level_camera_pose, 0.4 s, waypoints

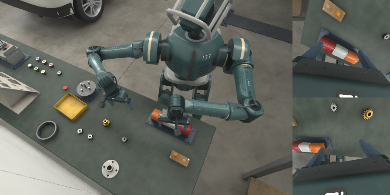R -178 795 466, 17 98 -4, -93 18 32, 110. L 81 797 345, 0 100 0, -98 0 19, 110. Base. Camera 975, -5 84 54, 100 6 0
R456699366517598496407518532110 L520699336500600500402500519110 B500500500

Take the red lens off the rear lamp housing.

R457701358500600499403501523110
